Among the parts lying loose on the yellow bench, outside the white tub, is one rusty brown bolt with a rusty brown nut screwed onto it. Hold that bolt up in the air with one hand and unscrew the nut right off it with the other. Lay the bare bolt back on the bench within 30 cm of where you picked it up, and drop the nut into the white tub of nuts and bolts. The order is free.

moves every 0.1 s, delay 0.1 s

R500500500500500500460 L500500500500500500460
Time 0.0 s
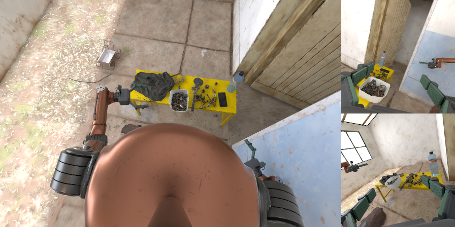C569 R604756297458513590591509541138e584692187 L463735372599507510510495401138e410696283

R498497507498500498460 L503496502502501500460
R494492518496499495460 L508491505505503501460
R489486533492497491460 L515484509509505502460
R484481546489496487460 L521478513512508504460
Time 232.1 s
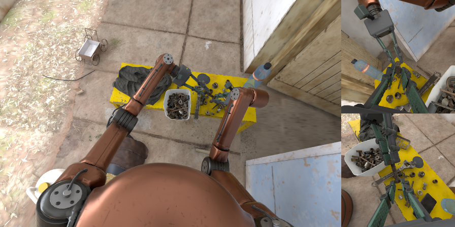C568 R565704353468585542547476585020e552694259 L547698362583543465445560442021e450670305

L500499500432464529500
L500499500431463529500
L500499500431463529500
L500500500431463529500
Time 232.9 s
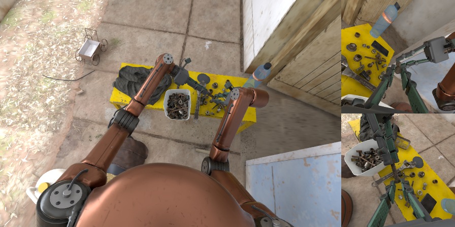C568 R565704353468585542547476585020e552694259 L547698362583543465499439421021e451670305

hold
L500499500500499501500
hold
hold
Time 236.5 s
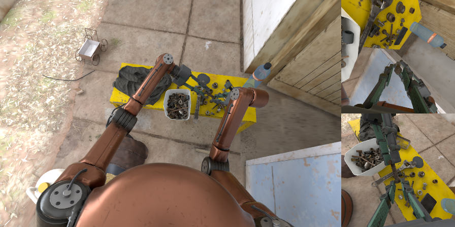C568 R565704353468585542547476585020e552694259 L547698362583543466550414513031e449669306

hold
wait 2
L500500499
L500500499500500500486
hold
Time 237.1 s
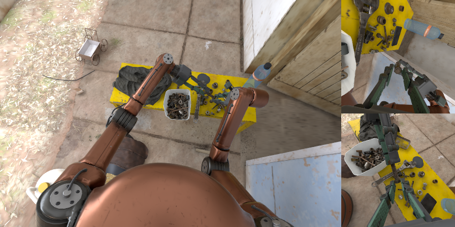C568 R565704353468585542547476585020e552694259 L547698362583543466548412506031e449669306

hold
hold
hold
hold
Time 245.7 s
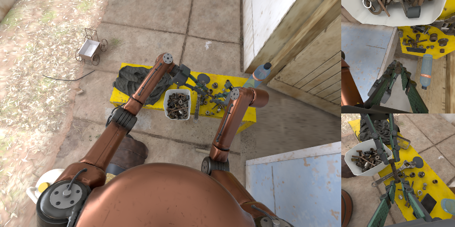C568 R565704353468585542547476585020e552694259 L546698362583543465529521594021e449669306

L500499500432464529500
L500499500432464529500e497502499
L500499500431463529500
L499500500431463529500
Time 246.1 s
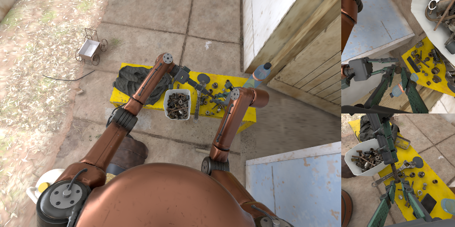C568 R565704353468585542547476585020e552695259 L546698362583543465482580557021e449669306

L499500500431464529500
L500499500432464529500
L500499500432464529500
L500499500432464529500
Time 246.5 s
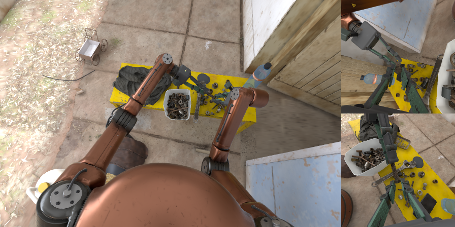C568 R565704353468585542547476585020e552694259 L546698362583543466448583479021e449670305

L500499500431464529500
L500500500431464529500
L500500500431464529500
L500499500431464529500
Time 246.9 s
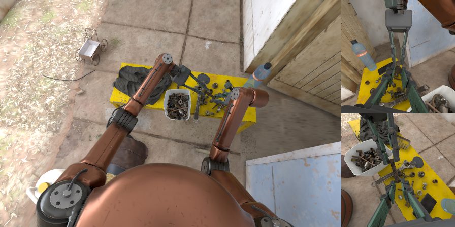C568 R565704353468585542547476585020e552694259 L546698362583543465452527417021e450670305

L500499500431463529500
L500499500431463529500
L500500500442469525500
L500500500462480517500e498499500
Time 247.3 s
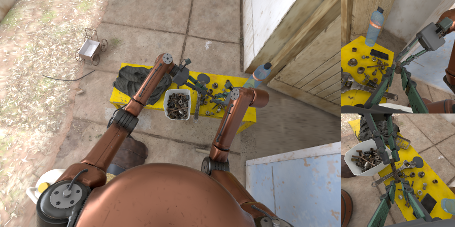C568 R565704353468585542547476585020e552694259 L546698362583543466489452413021e451670305

hold
hold
hold
hold
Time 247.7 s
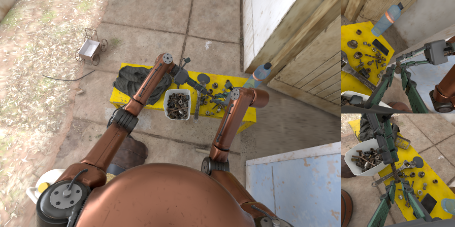C568 R565704353468585542547476585020e552694259 L546698362583543465500438422021e450670305

L500499500500499500500
hold
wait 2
L500500500500500500510
hold
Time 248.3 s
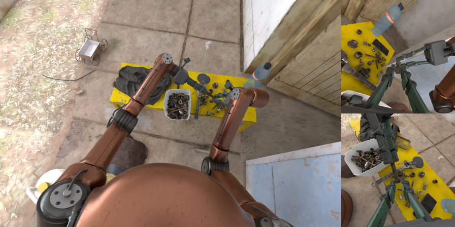C568 R565704353468585542547476585020e552694259 L546698362583543466500437422021e450670305

hold
hold
hold
hold
L500499500511505496500
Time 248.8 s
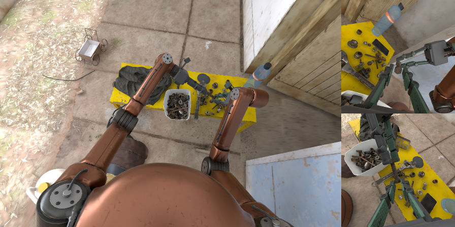C568 R565704353468585542547476585020e552694259 L546698362583543466500437422031e450670305

L500499500530515488500
L500499500550525479500
L499500500562532474500
L499500499567535472500
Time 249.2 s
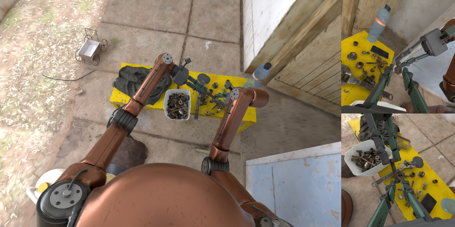C568 R565704353468585542547476585020e552694259 L546698362584543466476474407031e450670305

L499500499568536471500
L500499499568536471500
L500499500568536471500
L500499500569536471500
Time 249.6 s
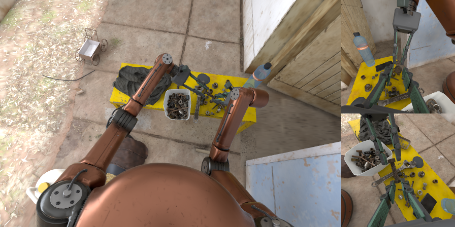C568 R565704353468585542547476585020e552694259 L546698362583543466447549431031e449670305

L500499500569536471500
L500499500569536471500
L500499500569536471500
L500499500569536471500
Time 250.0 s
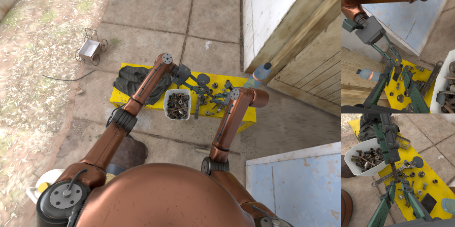C568 R565704353468585542547476585020e552694259 L546698362583543466456589505031e449670305

L500500499569536471500
L500500499569536471500
L500500499568536471500
L500500500568536471500
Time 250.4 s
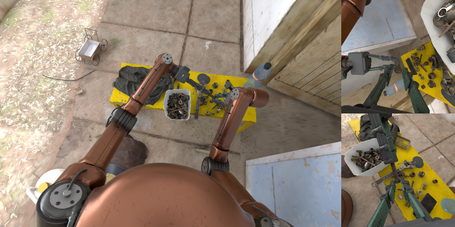C568 R565704353468585542547476585020e552694259 L546698362583543466497566575031e449670306

L500499500568536471500
L500499500569536471500
L500499500569536471500
L500499499569536470500
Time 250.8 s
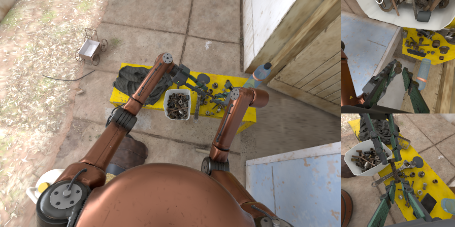C568 R565704353468585542547476585020e552694259 L546698362583543465540496591031e449669306

L500500500569536470500
L500500499569535470500
L500500500569535471500
L500499499558530476500
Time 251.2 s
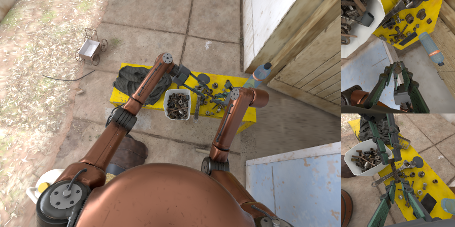C568 R565704353468585542547476585020e552694259 L546698362583543465555428543031e448669306

L500499500539520484500
hold
hold
hold
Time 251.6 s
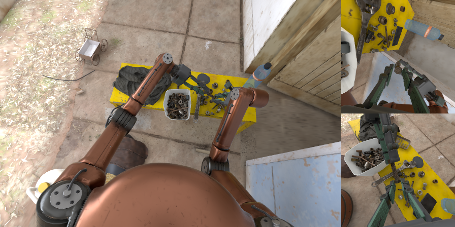C568 R565704353468585542547476585020e552694259 L546698362583544466548413506031e448669306

hold
hold
L500500499500500500486
hold
hold
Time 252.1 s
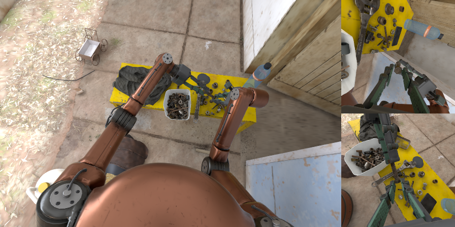C568 R565704353468585542547476585020e552694259 L546698362583543466548413506025e448669306

hold
hold
L500499500
L500499500489494504500
L500499500470484513500
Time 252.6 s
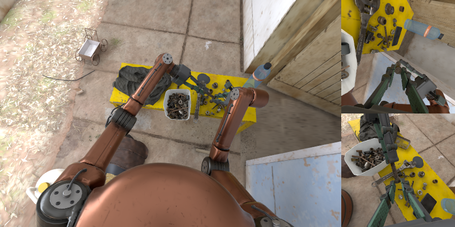C568 R565704353468585542547476585020e552694259 L546698362583544466548413506021e448669306

L500499500451474521500e498498501
L500499500439468526500
L500499500434465528500
L500499500432464528500
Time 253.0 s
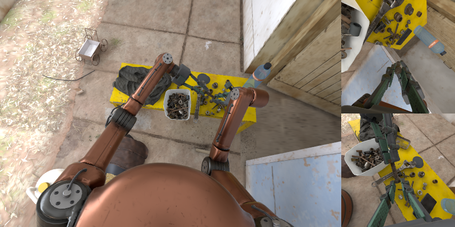C568 R565704353468585542547476585020e552694259 L546698362583544465556439556021e448669306

L500499500431464529500
L500499500431464529500
L500499500431464529500
L500499500432464529500
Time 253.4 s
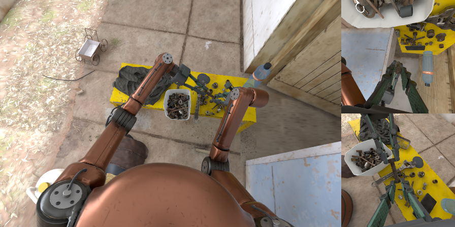C568 R565704353468585542547476585020e552694259 L546698362583543465534511594021e449669306

L500500500432464529500
L500500500432464529500
L500500500431464529500
L500500500431463529500
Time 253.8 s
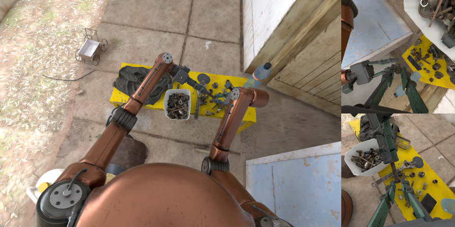C568 R565704353468585542547476585020e552694259 L546698362583543465488575565021e449669306

L500499500431463529500e497502499
L500499500432464529500
L500499500432464529500
L500499500432464529500
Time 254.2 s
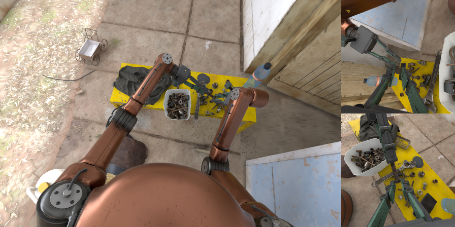C568 R565704353468585542548476585020e552694259 L546698363583543466451587489021e449669306

L500500500431464529500
L500500500431464529500
L500500500431464529500
L500499500431464529500
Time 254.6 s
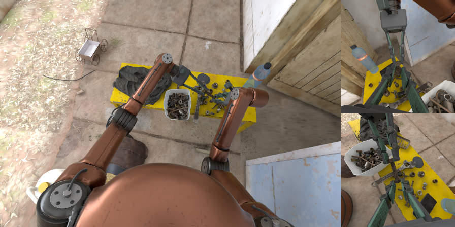C568 R565704353469585542547476585020e552694259 L546698363583543465449536422021e449670306

L500499500432464530500
L500499500432463530500
L500500500442469525500
L500500500462479517500
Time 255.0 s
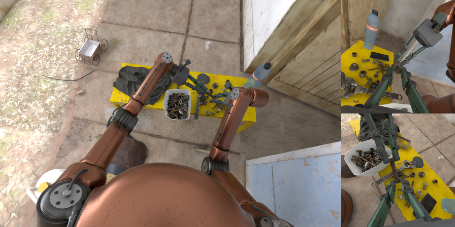C568 R565704353468585542547476585020e552694259 L546698363583544465483460410021e450670305

L500500500481489508500
hold
hold
hold
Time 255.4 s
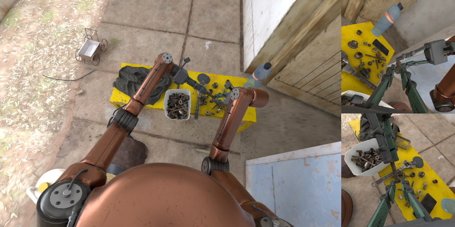C568 R565704353468585542547476585020e552694259 L546698363583543466500438422021e450670305

hold
L500499500500500500510
hold
hold
hold
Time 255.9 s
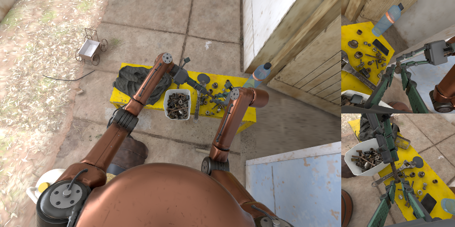C568 R565704353468585542547476585020e552694259 L546698363583543465500438422028e450670305

hold
hold
L500500499511505496500
L500500499530515487500
L500500500549525479500
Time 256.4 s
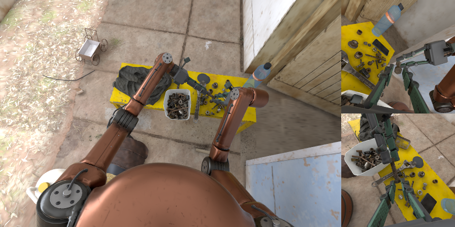C568 R565704353468585542547476585020e552694259 L546698363583544466498441419031e450670305

L500499500561532474500
L500499500567535472500
L500499500568535471500
L499500500569536471500
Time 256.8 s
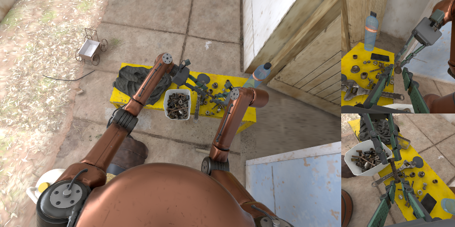C568 R565704353468585542547476585020e552694259 L546698363583543466461502408031e450670305

L499500500569536471500
L499500500569536471500
L500499499569536471500
L500499499569536471500
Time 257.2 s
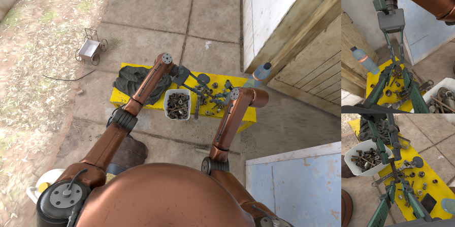C568 R565704353468585542547476585020e552694259 L545698363583543466445571455031e449670305

L500499499569536471500
L500499500568536471500
L500499500568536471500
L500500500568536471500
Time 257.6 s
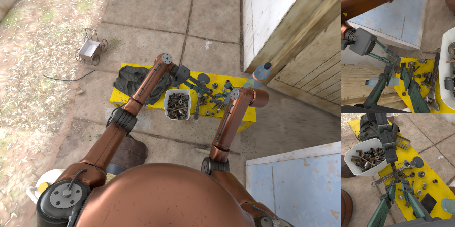C568 R565704353468585542547476585020e552694259 L546698363583543466468588534031e449670306

L500500500569536471500
L500500500569535471500
L500499500569535471500
L500499499569536471500
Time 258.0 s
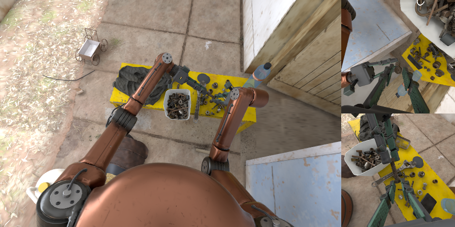C568 R565704353468585542547476585020e552694259 L546698363583543466514543589031e449669306

L500500499569536471500
L500500499569536471500
L500500500569536471500
L500499500569536471500
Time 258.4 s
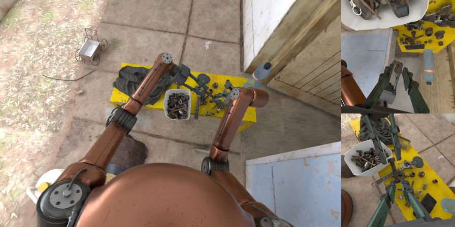C568 R565704353468585542547476585020e552694259 L546698363583543466550467580031e449669306

L500499500569536471500
L500499500558530475500
L500499500539520483500
hold
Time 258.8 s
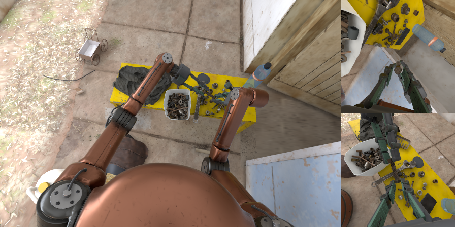C568 R565704353468585542547476585020e552694259 L546698363583543466551416518031e448669306

L500500499
hold
hold
hold
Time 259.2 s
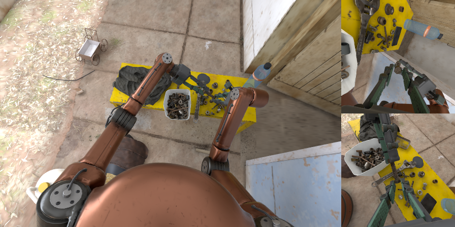C568 R565704353468585542547476585020e552694259 L546698363583543466548412506031e448669306

L500499500500500500486
hold
hold
hold
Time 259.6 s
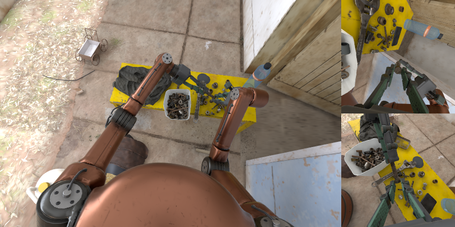C568 R565704353468585542547476585020e552694259 L546698363583543466548412506021e448669306

hold
hold
L500500500489494505500
L500499500470484513500e497499502
L500499500451474521500
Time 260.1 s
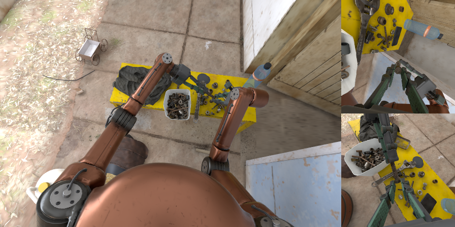C568 R565704353468585542547476585020e552694259 L546698363583543466549414511021e448669306

L500499500439468526500
L500499500434465528500
L500499500432464529500
L500499500431464529500
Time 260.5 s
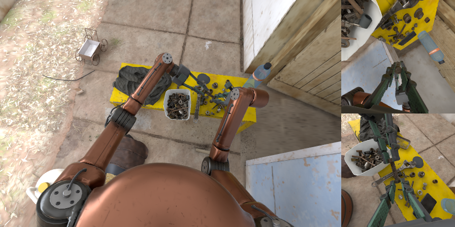C568 R565704353468585542547476585020e552694259 L546698363583544466554454571021e448669306

L500499500431464529500
L500499500431464529500
L500499500431464529500
L500499500432464529500
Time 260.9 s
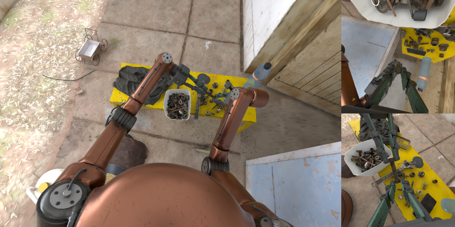C568 R565704353468585542547476585020e552694259 L545698363583543465523530593021e449669306

L500500500432464529500
L500500500432463529500
L500500500432463529500e497502499
L500500500431463529500
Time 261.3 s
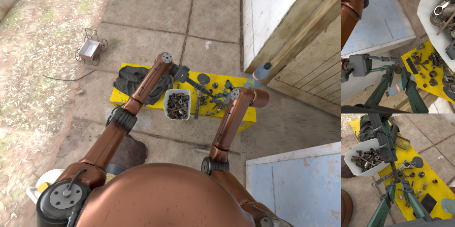C568 R565704353468585542548476585020e552694259 L545698363583543465477584548021e449669306

L499499500431464529500
L500499500431464529500
L500499500431464529500
L500499500432464529500
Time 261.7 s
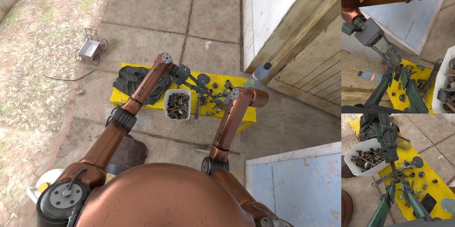C568 R565704353468585542547476585020e552694259 L545698363583543466447579469021e449669306

L500499500432464529500
L500500500432464529500
L500500500431464529500
L500500500431463529500
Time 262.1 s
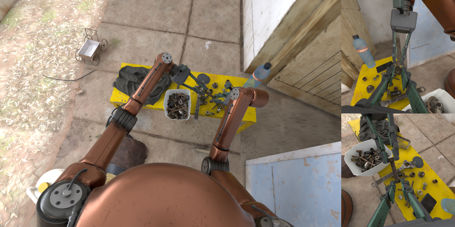C568 R565704353468585542547476585020e552694259 L545698363583543465455517413021e449670306

L500499500431463529500
L500499500442469525500
L500500500462479517500
L500500500
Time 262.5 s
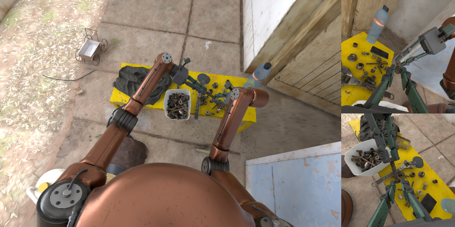C568 R565704353468585542547476585020e552694259 L545698363583543465493446416021e450670305

L500500500493496503500
hold
hold
hold
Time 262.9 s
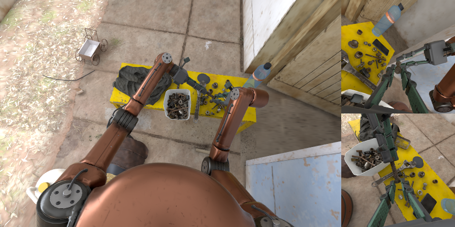C568 R565704353468585542547476585020e552694259 L545698363583543465500437422021e450670305

L500499500501500500510
hold
hold
hold
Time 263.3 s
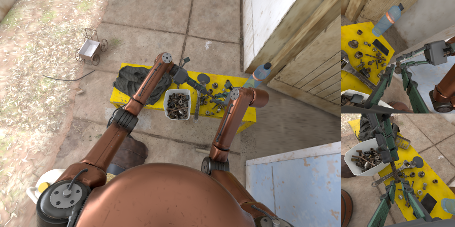C568 R565704353468585542547476585020e552694259 L545698363583543466500438422031e450670305

L500500499511505496500
L500500499530515487500
L500500499549525479500
L500499500561532474500
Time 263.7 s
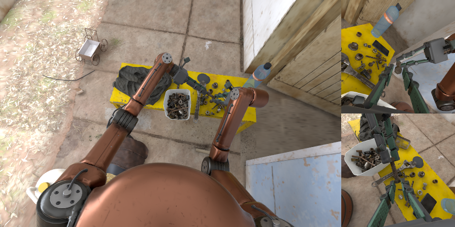C568 R565704353468585542547476585020e552694259 L545698363583544466491451414031e450670305

L500499500566535472500
L500499500568536472500
L499499500569536471500
L499500500569536471500
